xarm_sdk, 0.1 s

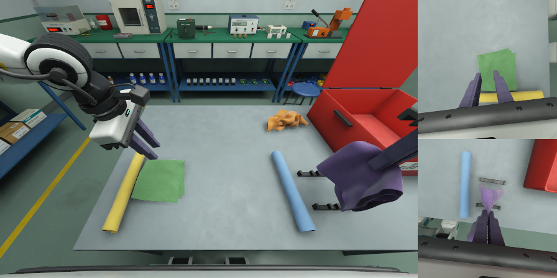R 320 -397 1021, 0 1 -100, 0 -100 -1, 4. L 399 163 971, 14 -17 -98, -99 -2 -13, 30. Base. Head 0 48. Camera 149 0 1298, 67 0 -74, 0 -100 0
right.set_servo_cartesian([320.1, -397.2, 1020.9, -179.6, 0.0, -0.2])
right.set_gripper_position(24)
left.set_servo_cartesian([399.3, 162.9, 970.6, -172.2, -10.1, -90.0])
left.set_gripper_position(199)
base.move(0.0, 0.0, 0.0)
head.move(-0.1, 48.1)

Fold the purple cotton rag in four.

right.set_servo_cartesian([311.9, -448.1, 1018.9, -180.1, -0.6, -0.2])
right.set_gripper_position(14)
left.set_servo_cartesian([399.2, 163.0, 970.3, -172.2, -10.0, -90.0])
base.move(-0.1, 0.0, 0.0)
